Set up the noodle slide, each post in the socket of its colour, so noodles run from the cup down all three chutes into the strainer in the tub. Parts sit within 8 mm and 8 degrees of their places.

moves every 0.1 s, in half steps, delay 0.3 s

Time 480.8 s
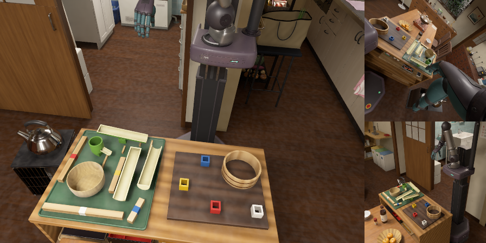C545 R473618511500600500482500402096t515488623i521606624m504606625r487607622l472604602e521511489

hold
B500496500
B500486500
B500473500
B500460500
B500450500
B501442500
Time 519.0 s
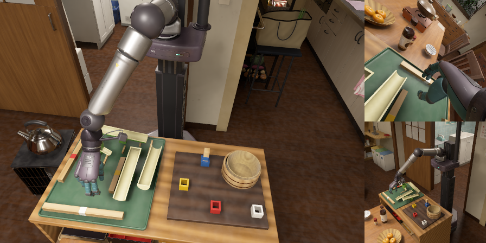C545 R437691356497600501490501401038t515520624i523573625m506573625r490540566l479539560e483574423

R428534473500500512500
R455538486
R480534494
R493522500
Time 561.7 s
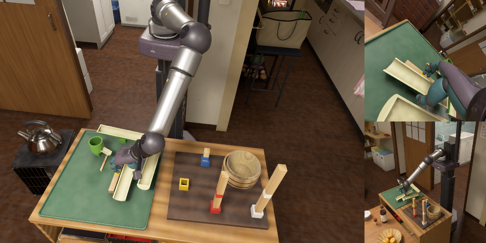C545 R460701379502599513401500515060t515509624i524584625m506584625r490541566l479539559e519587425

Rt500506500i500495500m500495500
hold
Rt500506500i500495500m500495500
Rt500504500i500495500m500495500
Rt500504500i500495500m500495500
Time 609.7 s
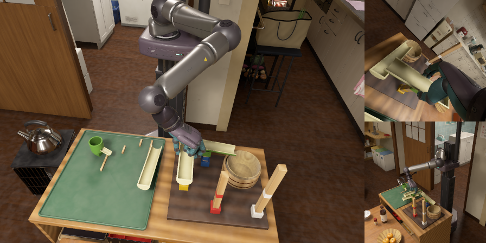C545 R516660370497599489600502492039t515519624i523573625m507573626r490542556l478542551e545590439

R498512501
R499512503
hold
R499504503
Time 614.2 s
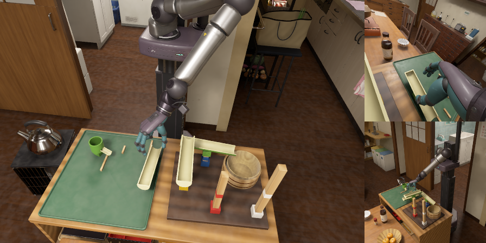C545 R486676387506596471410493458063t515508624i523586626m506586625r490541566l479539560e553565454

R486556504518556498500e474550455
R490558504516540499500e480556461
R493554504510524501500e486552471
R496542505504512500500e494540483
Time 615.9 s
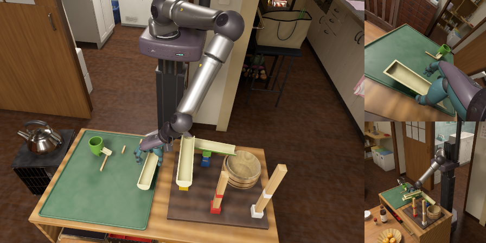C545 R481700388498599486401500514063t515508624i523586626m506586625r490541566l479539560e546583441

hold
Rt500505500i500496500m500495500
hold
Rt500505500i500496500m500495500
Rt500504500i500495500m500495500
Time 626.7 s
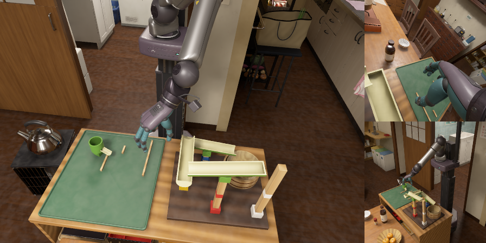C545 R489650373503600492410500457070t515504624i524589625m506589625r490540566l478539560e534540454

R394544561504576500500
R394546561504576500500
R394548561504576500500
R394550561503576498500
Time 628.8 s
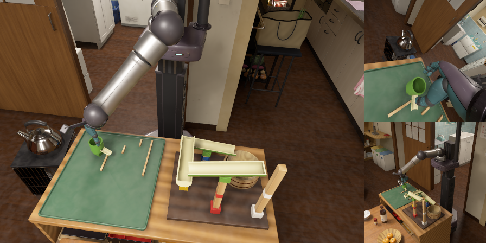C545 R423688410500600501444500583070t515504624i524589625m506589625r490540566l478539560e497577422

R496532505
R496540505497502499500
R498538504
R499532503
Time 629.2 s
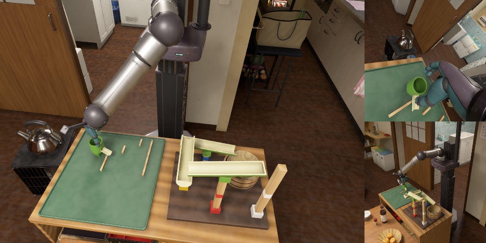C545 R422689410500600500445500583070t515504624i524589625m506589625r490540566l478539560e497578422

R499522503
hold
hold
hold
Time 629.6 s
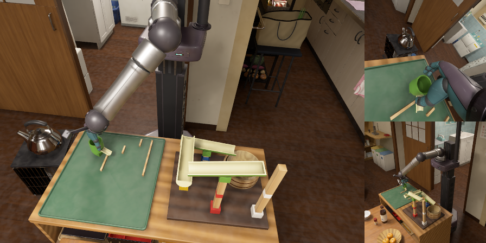C545 R422696410500600499445501584070t515504624i524589625m506589625r490540566l478539560e495582421

hold
Rt500505500i500494500m500495500
hold
Rm500495500
Rt500504500i500495500m500495500
Rt500504500i500495500m500495500
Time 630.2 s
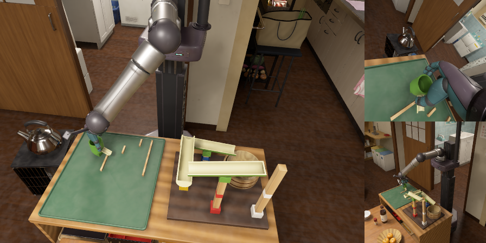C545 R422697410500600499445501584069t515505624i524588625m506588625r490540566l478539560e495584421

Rt500504500i500495500m500495500
Rt500504500i500495500m500495500
Rt500504500i500495500m500495500
Rt500499500i500499500m501500500
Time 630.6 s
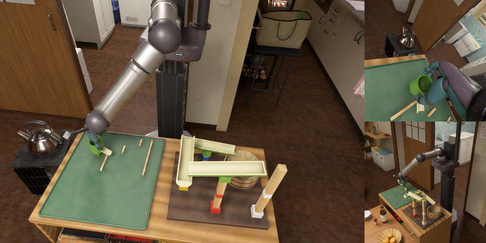C545 R422697410500600499445501584056t515510624i524581625m506582625r490540566l478539560e495584421

Rt501512499i499496500m500495499r500500499l500500499
Rt502524496i499490498m500490497r500500497l501500497
Rt503534492i498485497m499485495
R501488502t502531493r500500497
R503466501t502533492i498483496m500483495r500500497l501500498
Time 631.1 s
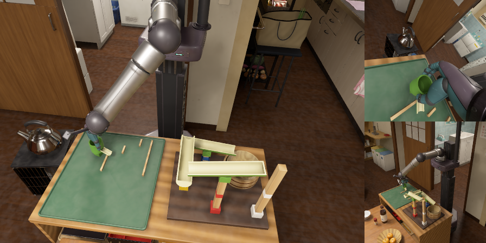C545 R422697410500600499445501584050t515513624i524577626m506578625r490540566l478539559e495583421

R514438496500496500500t502532492l501500498
R535416487500490500500i498483497r500500497l500500498
R563406476502480499500r500500497l500500498
R591404463502466499500
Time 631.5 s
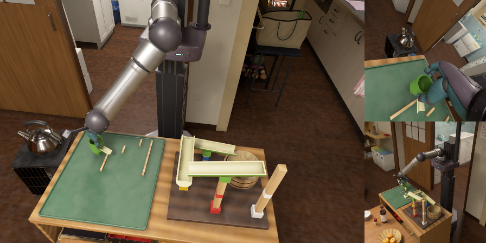C545 R423694410500600499445501584048t515514624i524576625m506577625r490540562l479539556e496582421

R605410456503452498500r500501497l500501498
R610420456502440496500
R606428458502432496500
R600436460504428495500r500501499l500501499
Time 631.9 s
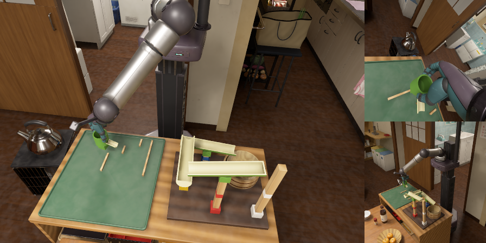C545 R433679405501600499435501576048t515514624i524577625m507578625r490540559l479539554e505570425

R598440461505426497500
R596442460505424497500
R596444460505424497500m499483496r499501499l500501499
R596444460505424497500e533440562
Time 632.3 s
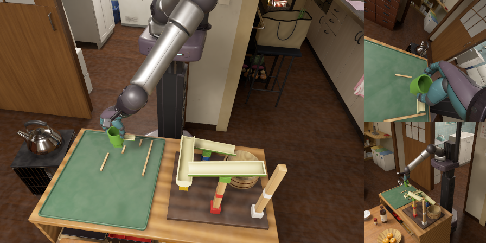C545 R451667398503600502411502545048t515514624i524577625m507578625r490541557l478541552e520557434

R597446462506426498500e524442560
R597448462506426498500e519446559
R599448462506426498500
R599448462507424500500
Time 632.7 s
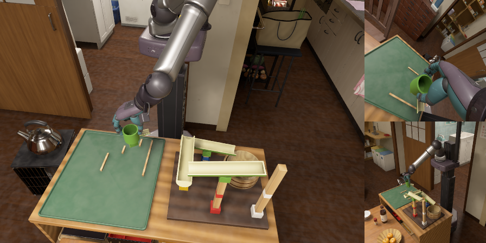C545 R467658391502600507400502503048t515514624i524577625m506578625r490542556l478542551e529547444

R599448462506424501500
R599450462506424501500
R599450462506426501500
R601452464504426502500
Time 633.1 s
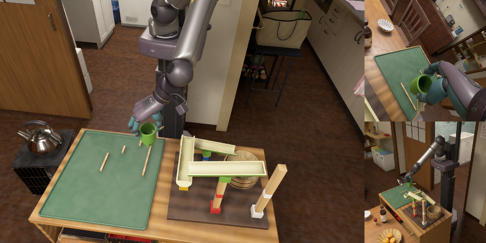C545 R484649385499599511408503461048t515514624i524577625m506577625r490542556l478542551e532539454

R602452463504426502500
R603454465504424502500
R603454465505424504500
R602454463503424505500
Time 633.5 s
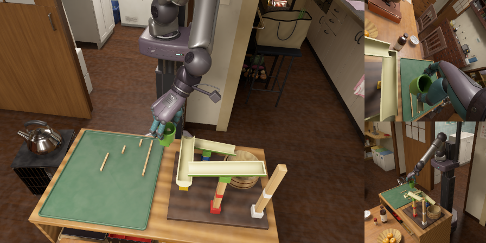C545 R501641378492599512433504426048t515514624i524577625m506577625r490542556l478542551e531532461

R602454466503426505500
R603456465500426504500
R604456466500426504500
R604458466500424504500
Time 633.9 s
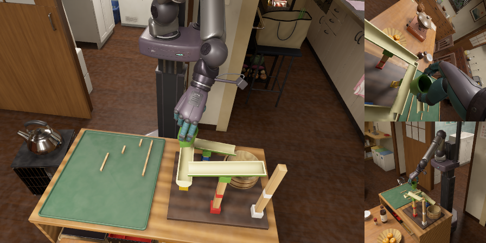C545 R518634371484598510471505404048t515514624i524577625m506577625r490542556l478542551e526527464

R604458466500424504500
R603460468499424506500
R604460466498426504500
R607460467498426504500
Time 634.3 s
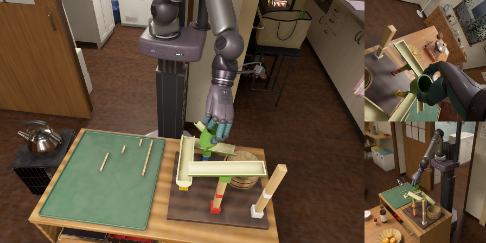C545 R536627365478598503514506401048t515514624i524577625m506577625r490542556l478542551e520525462

R615460464499428503500
R620458461498432501500
R624460461498442501500t501532492m500483495r500501499
R620464461497456499500
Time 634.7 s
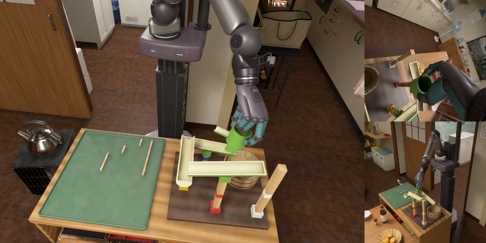C545 R554621359476597492554507416048t515514624i524577625m506577625r490542556l478542551e513527456

R609476466499470498500
R590490473499482498500
R564506481500490500500
R538522490
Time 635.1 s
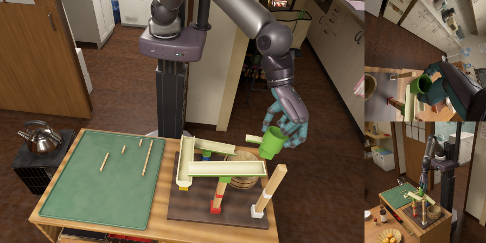C545 R575614351478596485577507437048t514514624i524576625m506578625r490543556l478542551e512536445

R518526495
R504520500
R498508501499500498500
hold
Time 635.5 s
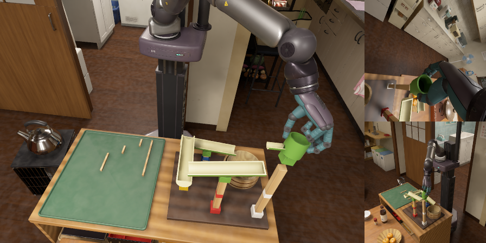C545 R585616348479596484581508442048t514514624i524576625m506578625r490543556l478542551e519546440

R498498504
hold
hold
hold
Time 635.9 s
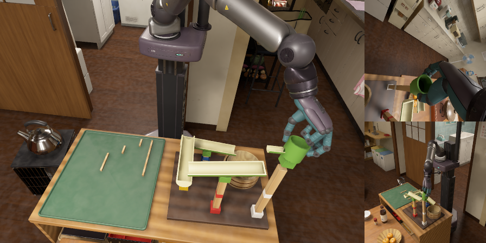C545 R586618347480597483581507442048t514514624i524576625m506578625r490543556l478542551e519548439

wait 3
R496500505
R496504505
R497508502t503532492
R497510502
R497512502
R497510502498500501500
R494508499
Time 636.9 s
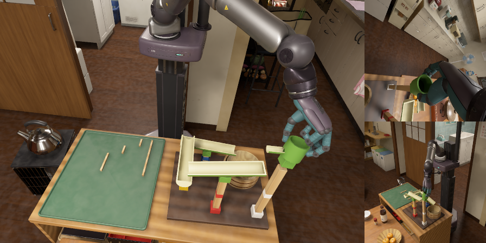C545 R586619348480597483581507442048t514514624i524576625m506578625r490543556l478542551e519548439

R492502498
R491498496502500499500
R487496494502500496500
R486496493505500492500
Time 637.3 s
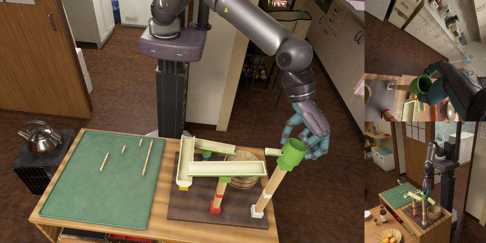C545 R585621347479596483581507442048t514514624i524576625m506578625r490543556l478542551e519548439

R486498493508500490500
R486498493512500485500
R483498492515500483500
R483500492516500480500
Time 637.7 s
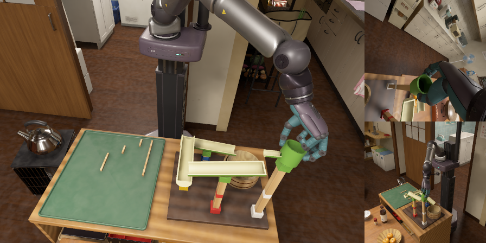C545 R584621346481597484581506442048t514514624i524576625m506578625r490543556l478542551e518549437

R483502492518500479500
R487504494516500480500
R492508498512500485500
R496510500508500490500
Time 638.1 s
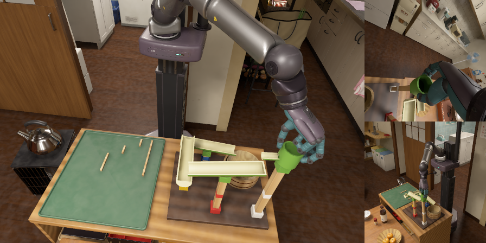C545 R582621344490599492582504442048t514514624i524576625m506578625r490543556l478542551e513553434

R499512503t504532492
R499512503
R498512504
R498512504
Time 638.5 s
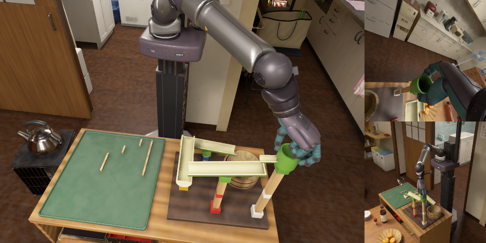C545 R581623343499600500582501443048t514514624i524576625m506578625r490543556l478542551e509557431

R498510504
hold
hold
hold
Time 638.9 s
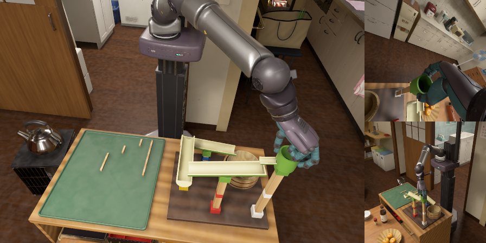C545 R581625344500600500582500443048t515514624i524577625m506577625r490543556l478542551e509558430

Rt501522496i499489498m500489497
Rt500505500i500497500m500497500
Rt500498500i500502500m500501500
Rt500497500i500504500m500504500
Rt500495500i500507500m500507500r500500501l500500501
Rt500483499i500518500m500520499r500498504l500498504
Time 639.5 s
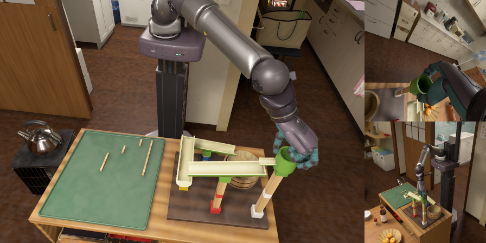C545 R581626344500600500582500443050t515512624i524577626m506578626r490543556l478542551e509558430

Rt500478498i500524499m500524499r500497505l501497504
Rt500483499m500518500r500498506l501499503
Ri500508499l501498503
Rl501499503
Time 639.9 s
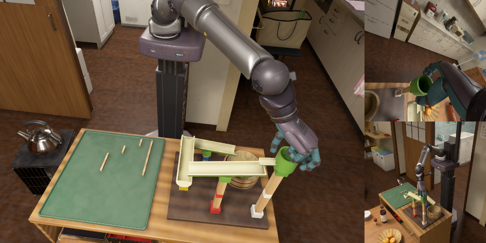C545 R581626344500600500582501443075t515501624i524591626m506592626r490541558l478541553e509558430

Rr500500502
Rt500501500r500500502l500500502
Rr500500502
Rr500500502l500500502
R498496504m501500500
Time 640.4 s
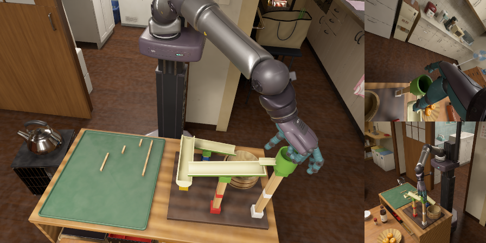C545 R581626344500600500582500443096t515489623i524604625m506605626r490540564l479539557e509558430

hold
R498490504
R498476504
R495456508
R491438515
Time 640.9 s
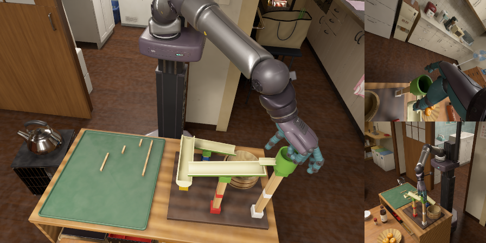C545 R581626344500600500582500443096t515490623i524604625m507605626r490540566l479539560e509558430

R484430531
R472432556
R461440580
R451456598
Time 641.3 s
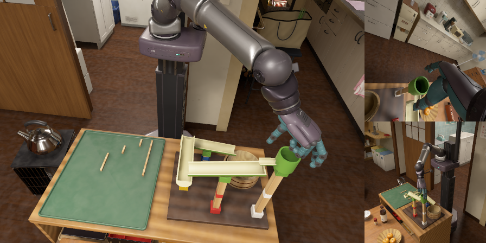C545 R581619345500600500582500443096t515490623i524604625m507605626r490540566l479539560e509555431

R448472604
R451490598
R457500585
R467504567
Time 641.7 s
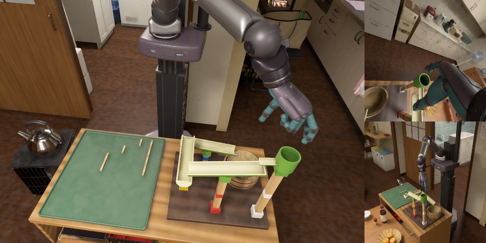C545 R574610357500600500582500443096t515490623i524604625m507605626r490540566l479539560e501540439

R475502549
R486500530
hold
R497498507
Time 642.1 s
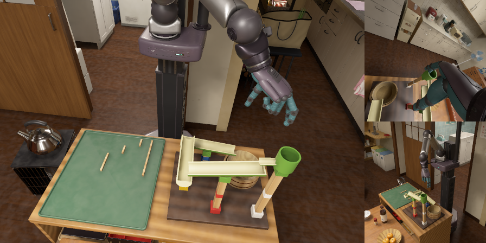C545 R568610370500600500582500443096t515490623i524604625m507605626r490540566l479539560e493529449

hold
hold
hold
hold
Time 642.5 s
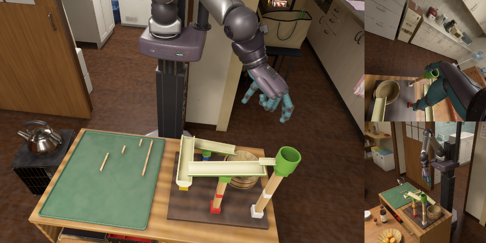C545 R567610373500600500582500443096t515490623i524604625m507605626r490540566l479539560e492527451

hold
hold
hold
hold
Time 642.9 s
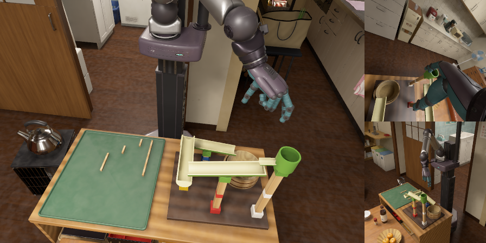C545 R567610373500600500582500443096t515490623i524604625m507605626r490540566l479539560e492527452

hold
hold
hold
hold
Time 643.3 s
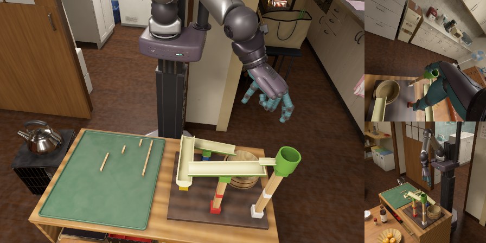C545 R567610373500600500582500443096t515490623i524604625m507605626r490540566l479539560e492527452

done
